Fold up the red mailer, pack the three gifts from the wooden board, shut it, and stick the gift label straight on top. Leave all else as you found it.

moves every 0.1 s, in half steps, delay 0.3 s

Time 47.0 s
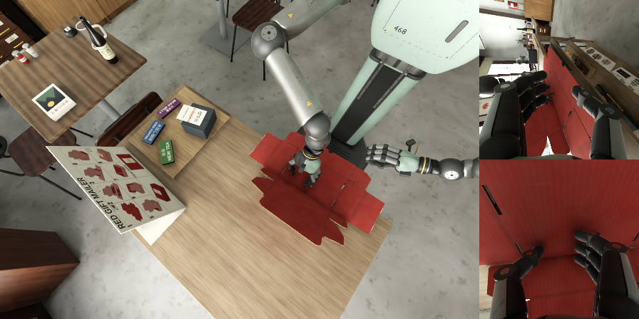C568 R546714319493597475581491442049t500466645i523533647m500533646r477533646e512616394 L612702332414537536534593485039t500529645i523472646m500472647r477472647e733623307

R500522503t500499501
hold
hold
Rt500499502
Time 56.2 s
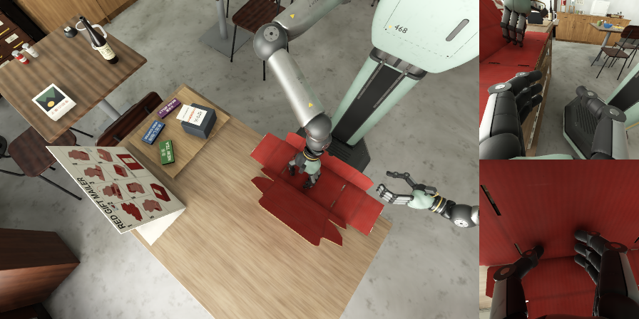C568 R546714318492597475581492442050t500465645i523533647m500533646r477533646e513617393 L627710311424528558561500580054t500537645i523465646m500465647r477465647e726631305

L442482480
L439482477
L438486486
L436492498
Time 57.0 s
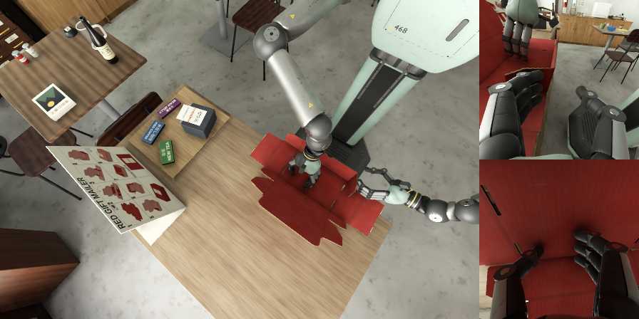C568 R546714318491597476581492441050t500466645i523533647m500533646r477533646e513617392 L606707313424527558561500580054t500537645i523466646m500465647r477465647e716641303

Rt500496502
hold
hold
Li500501500
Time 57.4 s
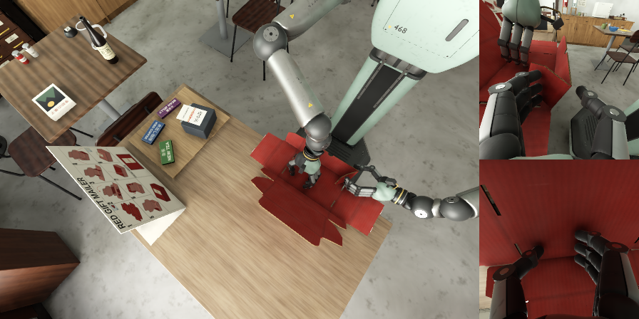C568 R546714318492597475581492442049t500466644i523533646m500533646r477533646e513617392 L595707317424527558561500580055t500537645i523464647m500465647r477465647e711645303

Ri500506502 L497502500t500497500i500503500m500502500r500503500
L494502500t500495500i500501500m500505500r500505500
L492502500t500495500m500505500r500505500
L489502499t500495500m500500499r500501500
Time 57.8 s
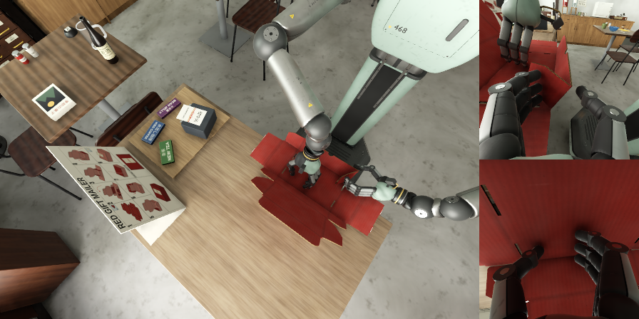C568 R546714318492597475581492442049t500466644i523534646m500533646r477533646e513617393 L596707317424527558561500580055t500537645i523463647m500465647r477465647e711645303

L487504501t500495500m500498500r500499500
L484504501t500495500
L484504501t500495500e486502494
L486504499t500495500
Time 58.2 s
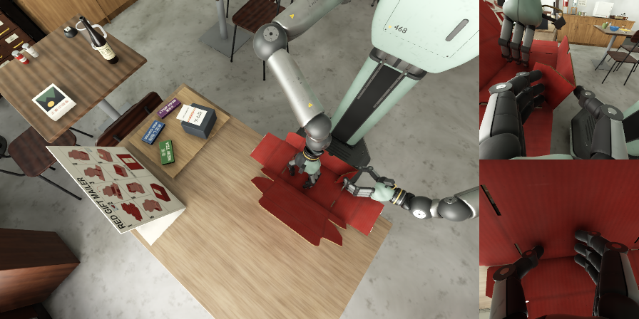C568 R546714318492597475581492442049t500466644i523533647m500533646r477533646e513617393 L594708316423527558561500580046t500532645i523465647m500468646r477468647e710646303

L486504499t500494500
L489504502t500494500
Rt500496503 L490502501t500495498i500503499m500503499r500503499
Lt500490497i500507499m500507499r500507499
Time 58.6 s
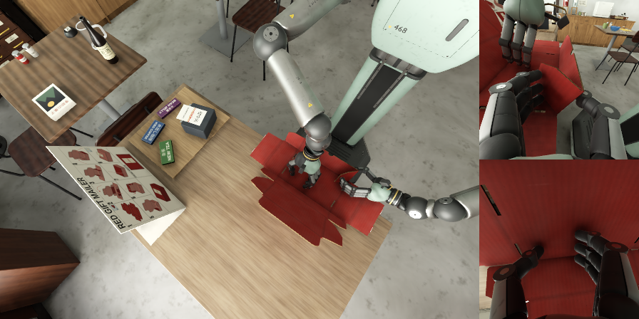C568 R546714318492597475581492442049t500466644i523533647m500533646r477533646e513617393 L591709316424527558561500580043t500527645i523465647m500466647r477467647e707646302

L494500500t500484493i500511498m500510498r500511498
Ri500505501 L496500498t500483494m500509499r500511498
Rt500495502 Lt500485494i500509498m500509498r500511498
Lt500490497i500506499m500508499r500506499
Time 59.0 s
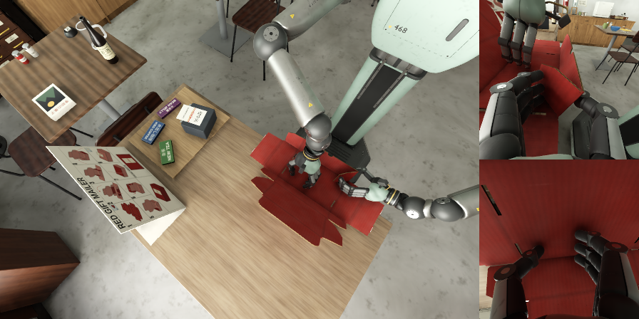C568 R546714319492597476581492442049t500466645i523534647m500533646r477533646e513617393 L590709316424527558561500579035t500523644i523469646m500470646r477469646e706647302

Lt500492497i500506499m500505499
Lt500493498
Rt500494501 Lt500490497i500507499m500505499r500505499
Ri500504501
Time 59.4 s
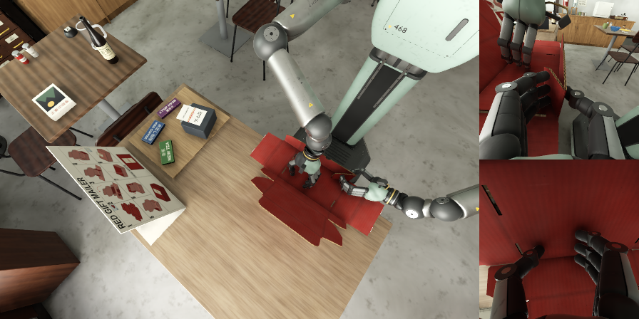C568 R546714319491597476581493441049t500466645i523534647m500533646r477533646e513617392 L590709317424527559561500579015t500512641i523477645m500479645r477480644e706647302

Lt500490497i500506499m500505500r500505500
Lt500491497i500506499m500504500r500504500
Lt500491497i500506499m500504500r500504500
Lt500491497m500504499
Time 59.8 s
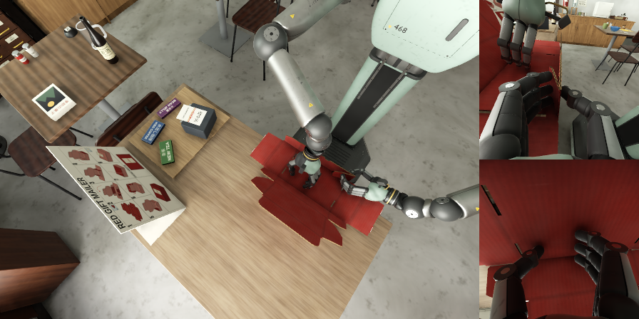C568 R546714318491597475581492441049t500466645i523533647m500533646r477533646e513617392 L590709317424527559561500579008t500509641i523482645m500483644r477484644e706647302

Lt500491497i500506498m500504499r500503500
Lt500490496i500507498m500505499r500503499
Lr500504499
L497500500500500500500i500508498m500505499
Lt500489496m500506498
Lr500504499
hold
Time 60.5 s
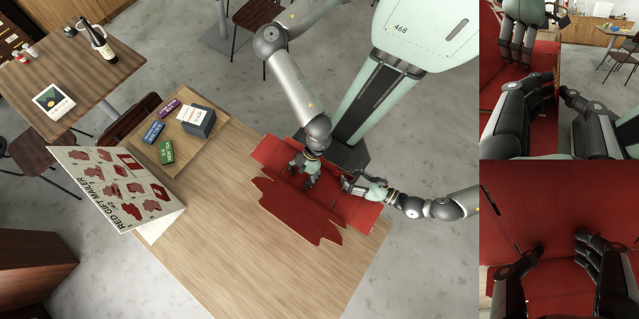C568 R546714318492597475581492441050t500466645i523533646m500533646r477533646e513617392 L590709317424527559561499579003t500507642i523484645m500486645r477488644e706647302

Rt500496502 Lt500492497i500506498m500505499
L497502497t500497499i500502500m500502500r500501500
Lt500501500i500499500m500499500r500499500
L497502497
Lt500501499
Li500499500m500499500r500498500
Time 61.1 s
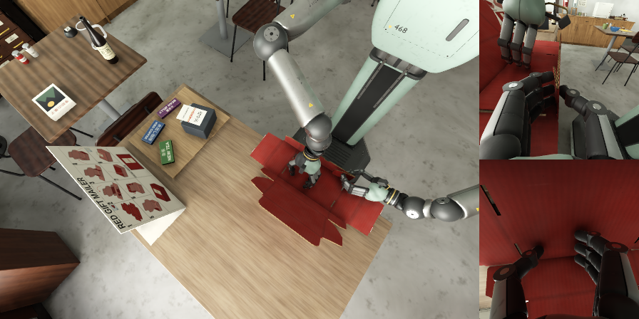C568 R546714318492597475581492441050t500465645i523533646m500533646r477533646e513617392 L590709316424527559561499579003t500508643i523484646m500486645r477488645e706647302

Lt500502499i500497500m500497500r500496500
Lt500509500i500492500m500492501r500492501
Lt500518500i500486500m500487501r500488501
Lt500523501i500486501m500482501r500485502
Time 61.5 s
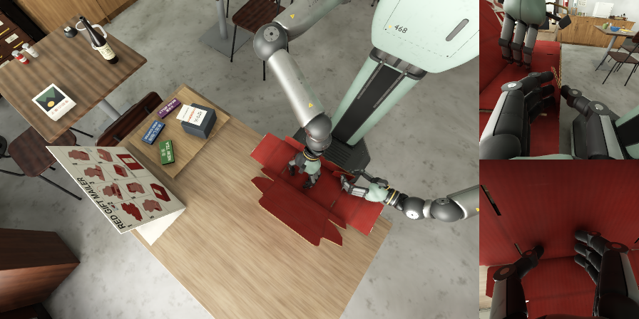C568 R546714318492597476581492441049t500466645i523533646m500533646r477533646e513617392 L590709316424527559561500579008t500511643i523482646m500485645r477487645e706647302

Lt500525500i500487501m500485501r500484501
Lt500516500i500489500m500488500r500482500
Lt500507500i500494500m500494500r500484500
Rt500496502 Lt500500501m500498500r500494500
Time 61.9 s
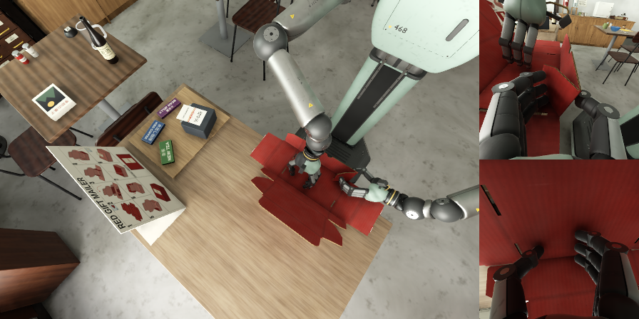C568 R546714318492597476581492441049t500466645i523533646m500533646r477533646e513617392 L590709316424527559561500579040t500528644i523469646m500470646r477473646e706647302

Ri500504502 Li500501500r500502500
L501500499i500502500r500505500
L503500497i500503500r500505500
L504498496
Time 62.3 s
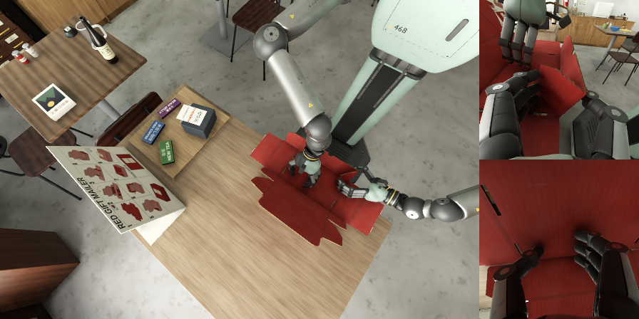C568 R546714318492597476581492441049t500466645i523533646m500533646r477533646e513617392 L590709316424527559561500579058t500538645i523461646m500462646r477459646e706647302

L509498495
L510498493
L510500491m500501500
L512500489m500502500
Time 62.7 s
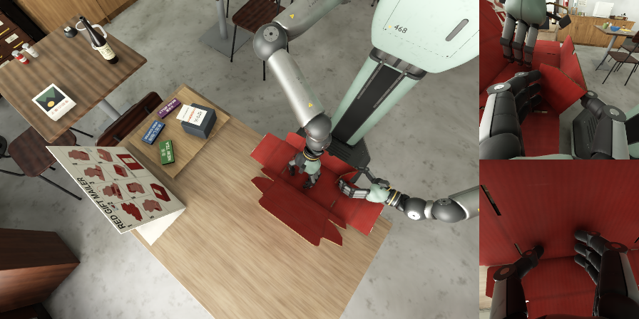C568 R546714318492597475581492442050t500466645i523533647m500533646r477533646e513617392 L591709315424527558561500579057t500537645i523464646m500462647r477464646e706647302

L512500489
L513500491
L515500492
L514500495
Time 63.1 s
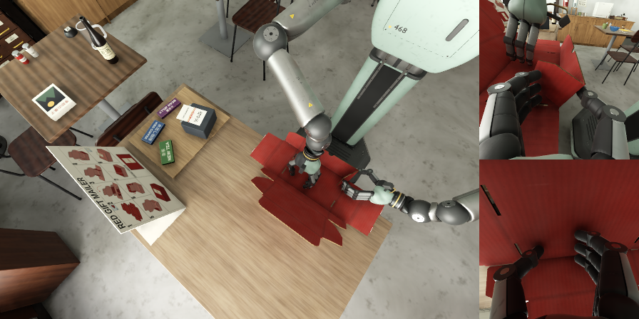C568 R546714318492597475581492442050t500466645i523533647m500533646r477533646e513617392 L594709313424527559561500579056t500537645i523464646m500463647r477464646e708646301

Ri500505501 L516500497
L516500497
L519500494
L521500484499498501500
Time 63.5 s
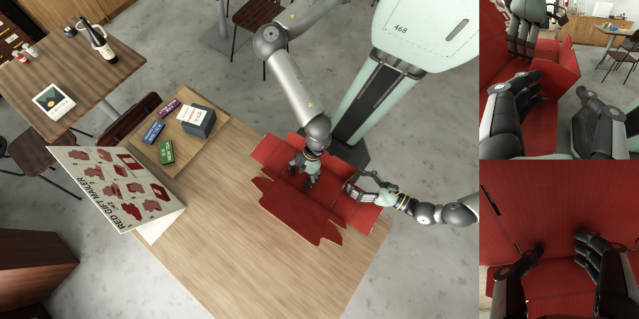C568 R546714318492597475581492442050t500466645i523533647m500533646r477533646e513617392 L598709312424527559561500579055t500537645i523464646m500464647r477464646e710644301

L521500470497496500500
L511498447496492501500
L498498426494486503500
L483498413493482504500
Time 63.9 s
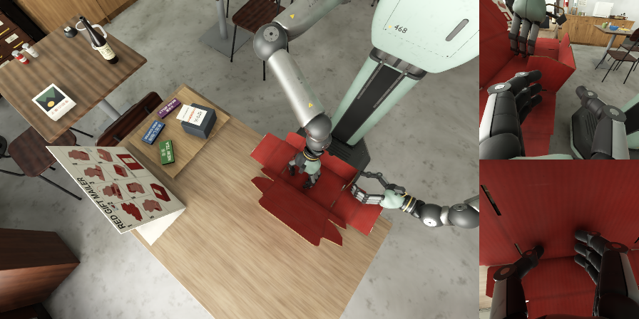C568 R546714318492597476581492441049t500466645i523533647m500533646r477533646e513617392 L602709309423527557560500580055t500537645i523464646m500464647r477464646e712642302

L475496404490478504500
L471496399490476504500
L471496399490476504500
L471498402491478502500
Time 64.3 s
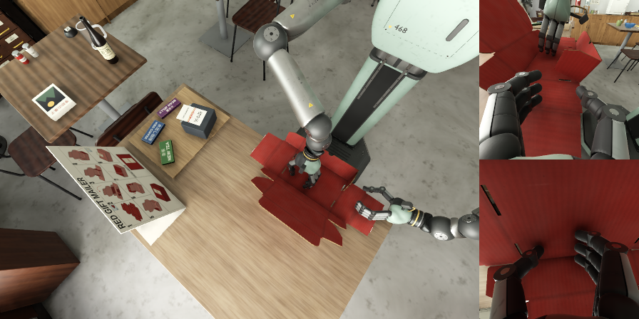C568 R546714318492597476581492441049t500466645i523533647m500533646r477533646e513617392 L601708292416528547550506586055t500537645i523464646m500464647r477464646e712641301

L469498401491476502500
L466500406490478504500e462508488
L464506419491482502500
L452510444493486501500
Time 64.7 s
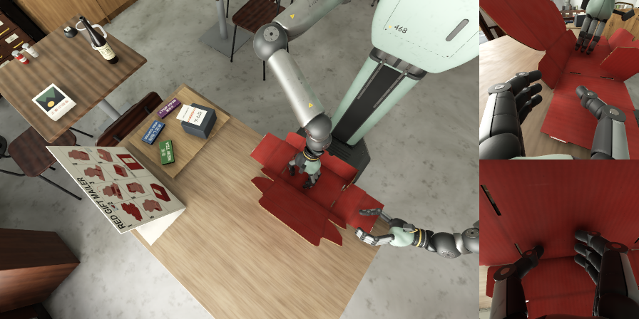C568 R546714318492597476581492441049t500466645i523533647m500533646r477533646e513617392 L595707269409528530534513593055t500537645i523464646m500464647r477464646e706644299

L444514477497490500500
L446508511501496499500
L453498537504500499500
L471490551511506498500
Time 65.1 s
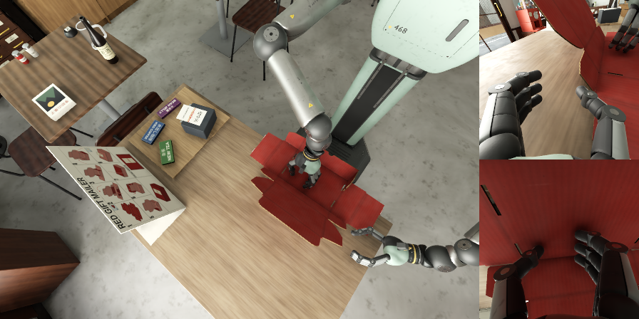C568 R546714318492597476581492441049t500466645i523533647m500533646r477533646e513617392 L586709254405527517523519596055t500537645i523464646m500464647r477464646e696646297

Ri500504501 L484484557520510495500
L489484559522512494500
L487490557517512495500
L482496557510510496500
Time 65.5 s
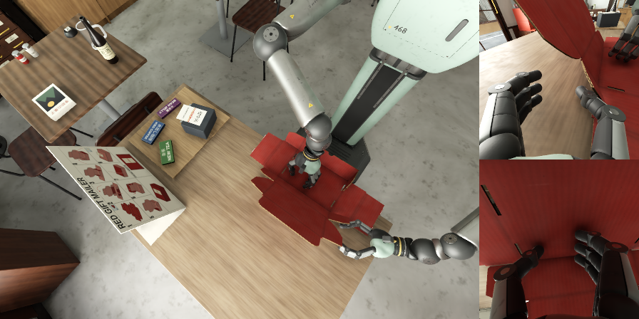C568 R546714318491597476581492441049t500466645i523533646m500533646r477533646e513617392 L578708262406527521525512596055t500537645i523464646m500464647r477464646e692649298

L476504557506506497500t500502500
L475508547
Ri500504502 L477508531
L484506518t500502500
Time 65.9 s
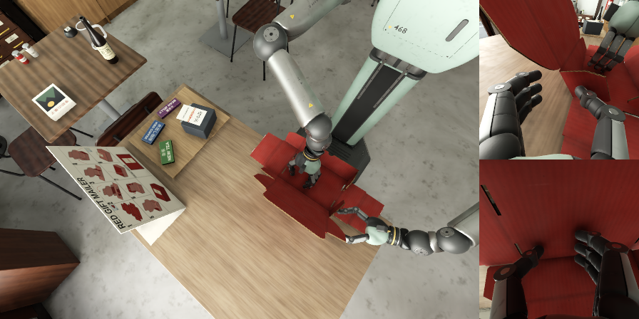C568 R546714318491597476581492441049t500466645i523533646m500533646r477533646e513617392 L575706274409528531533501594054t500536645i523464646m500464647r477464646e693649298

Lt500502500
hold
hold
L497502503t500497500i500503500m500503500r500503500
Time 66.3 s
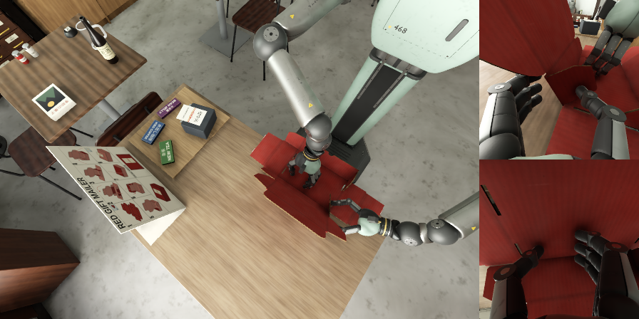C568 R546714318492597475581492442049t500466645i523533647m500533646r477533646e513617392 L571707280409528532533500594055t500537645i523464646m500464647r477464646e692652300

Ri500504501 L497502506t500495500i500505500m500505500r500505500
L494502508
L494502511t500495500i500499500m500505500r500505500
L491504514t500495500m500505500r500505500
Rt500496501 L491504514t500495500m500505500r500505500e500500500
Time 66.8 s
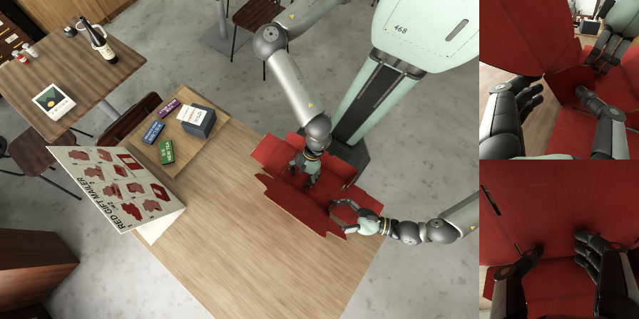C568 R546714318492597475581492442049t500466645i523533647m500533646r477533646e513617393 L571707281409528532533500594051t500536645i523466647m500467647r477467646e692652300

L492504512t500495500m500505500r500505500
L494504511t500495500m500505500r500505500
L492504512t500495500m500505500r500505500
L492502512t500495500m500501500r500505500
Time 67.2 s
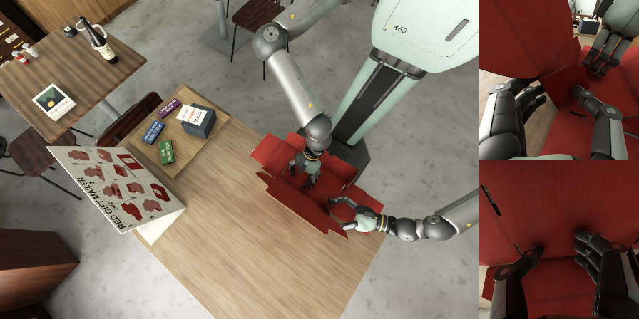C568 R546714318492597475581492442050t500466645i523533646m500533646r477533646e513617392 L569708284409528532533500594040t500530645i523464647m500473647r477472646e692653301

Ri500504502 L492502512t500495500r500505500
Rt500497502 L494502511t500495500m500500499r500505500
L494502508t500496500r500505500
Lt500501500r500505500
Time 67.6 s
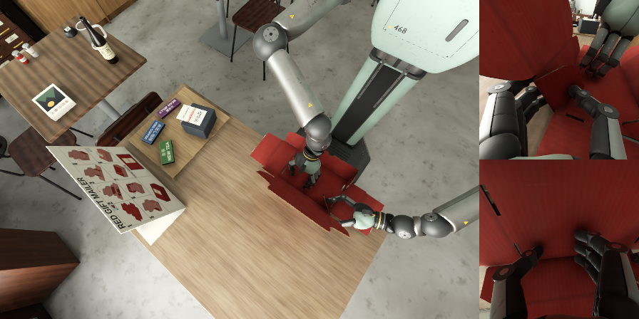C568 R546714318492597475581492442050t500465644i523533646m500533646r477533646e513617393 L568709286409528532533500594033t500525645i523464647m500474647r477478646e692653301

Lt500498500i500502500m500503500r500501500
Lt500491497i500506499m500507499r500504498
Rt500497502 L498500504t500484494i500510499m500510498r500508497
Lt500483493i500510498m500511497r500509496
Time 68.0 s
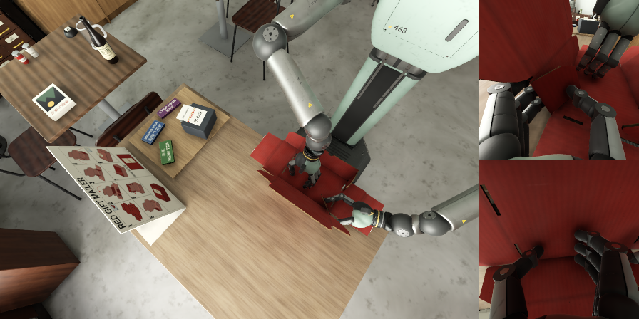C568 R546714318492597475581492442050t500465644i523533647m500533646r477533646e513617393 L568709287409528532533500594031t500522645i523464647m500473646r477482647e692654302

Lt500487495i500509499m500512497r500512496
Lt500492498i500506499m500511497r500513496
Lt500496500i500505500m500510498r500514496
L500502503t500497500i500504500m500508498r500514496
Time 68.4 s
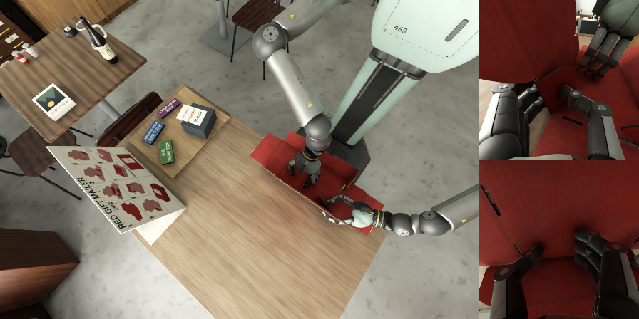C568 R546714318492597475581492442050t500466645i523533647m500533646r477533646e513617393 L568709287409528532533500594012t500509640i523473645m500479645r477484645e692654302

Lt500496500i500504500m500507499r500514496
Lt500494499
Rt500497502 Li500503499m500507499r500514495
Ri500504501 Lt500493497i500503499m500508498r500515494
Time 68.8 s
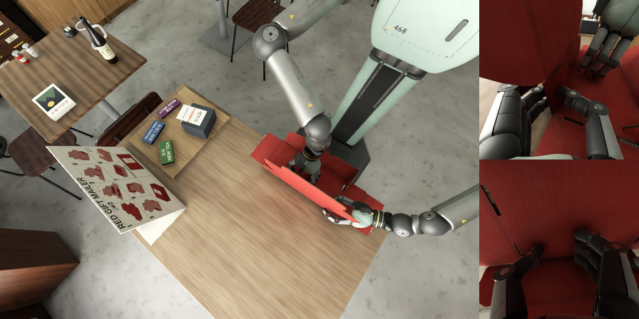C568 R546714318492597475581492442050t500466645i523533647m500533646r477533646e513617393 L567709287409527532533501594003t500506640i523479645m500485644r477488645e692654302

Lt500493497i500503499m500509497r500516493
Li500503500m500510497r500517493
L499500501500500500500
hold
Lm500509497
Li500503499
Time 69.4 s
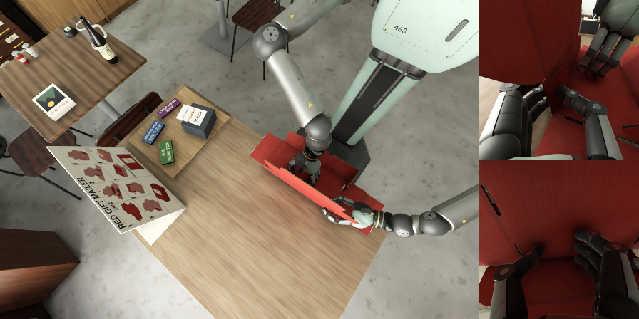C568 R546714318492597476581492442049t500466645i523533647m500533646r477533646e513617392 L568709287409527532533501594001t500505641i523481644m500486646r477489646e692654302

Lt500493497m500507497r500513494
L498502504499504499500t500497499i500501500m500503499r500506498
L498502507496510501500t500501500i500499500m500499500r500499500
L498504507491516502500
L497504506487520504500t500501500i500499500
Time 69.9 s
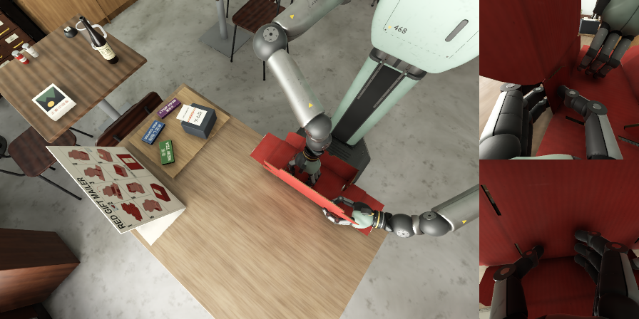C568 R546714318492597476581492442049t500466645i523533646m500533646r477533646e513617392 L568709286409527531533501594001t500505642i523482645m500486646r477490646e692654302

L496502501484520503500t500502500m500500499r500500499
L496502498484520503500t500503500i500498500m500499500r500498500
L496502498484522503500t500510501i500494500m500494500r500493500
L496502498483522505500t500519502i500488500m500490500r500488500
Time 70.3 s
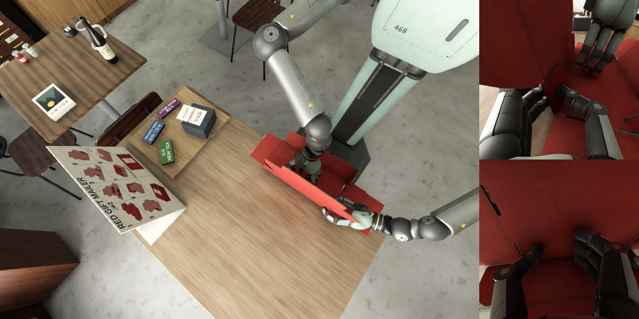C568 R546714318492597476581492442049t500466645i523533646m500533646r477533646e513617392 L568709287412528539543508590005t500506642i523479645m500484646r477488647e688652299

L496500498483520505500t500526502i500484500m500488500r500487500
L497500497484520503500t500529501i500481500m500488500r500486500
L497500500486518502500t500528499i500480499m500488500r500487500
L499500501489514502500t500526498i500480499m500488500r500488500
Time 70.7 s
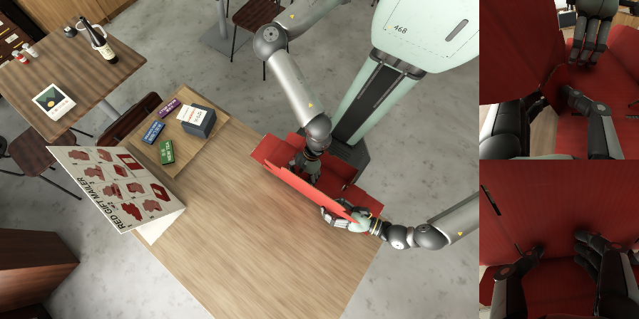C568 R546714318492597476581492442049t500466645i523533646m500533646r477533646e513617392 L567709287418530549556521580017t500514643i523473646m500479646r477482646e680647294

L500502503491510502500t500508500i500485499m500492500
Rt500496502 L500502506t500499501i500494500m500497500
Ri500503501 L501504507499502499500t500492501i500509501
L501504507t500493501i500515501
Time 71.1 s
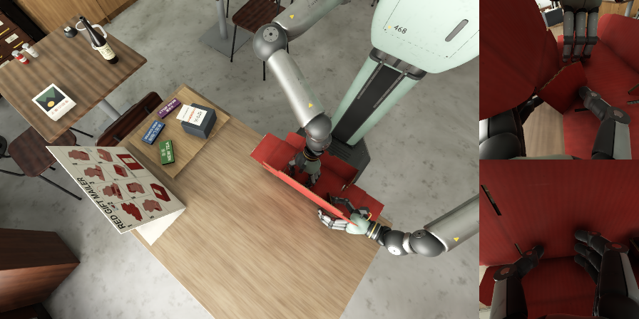C568 R546714318492597476581492442049t500466645i523533646m500533646r477533646e513617392 L567710287424533556565531570062t500545643i523450645m500465646r477467646e674643291

L500504508t500494501i500515501
Ri500503502 L502504509t500498501i500502501r500501500
L501506507t500495500i500499501m500503500r500503500
Ri500502502 L501508504t500494500i500500501m500504500
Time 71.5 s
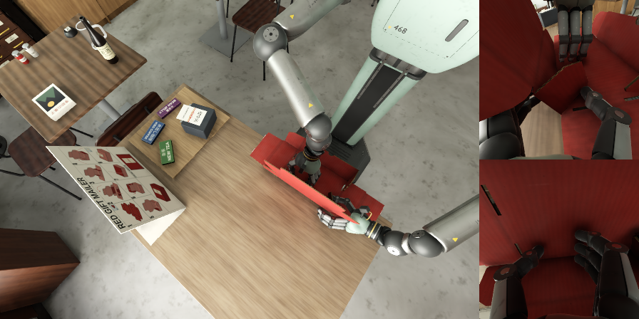C568 R546714318491597476581492442049t500466645i523533646m500533646r477533646e513617392 L568710288425534557566532568066t500545644i523448646m500462646r477463646e673642291

Rt500496502 L501512504i500502500m500504500r500504500
L500518503t500495500i500503500m500504500r500504500
Ri500503501 L499518501t500496500i500504500m500504500r500505500
L497522500m500499500r500499500
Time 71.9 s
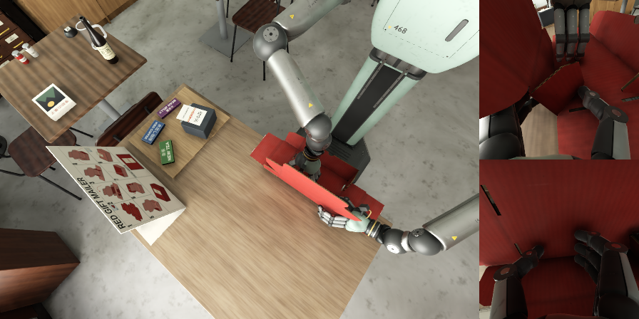C568 R546714318492597475581492442050t500466645i523533647m500533646r477533646e513617392 L569711290425534557566532568058t500539645i523454647m500463646r477465646e674643291

L499522499t500495500i500505500m500504500r500504500
L497522497t500497500i500504500
Lt500499500m500503500r500503500
Lm500502500
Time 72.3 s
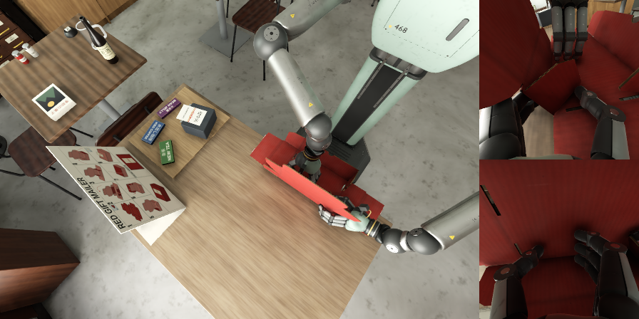C568 R546714318492596475581492442050t500465645i523533647m500533646r477533646e513617392 L569712290426533558567531568050t500535644i523456647m500467646r477468646e672643292

Rt500496502i500504501m500501500r500501500 Lt500500501
R500520506t500494501i500507500m500503500r500503500 Li500502500
R498504504t500493501 Lt500501501m500501500
R498480504i500507500r500502500
R497454506499500496500t500493501i500499500
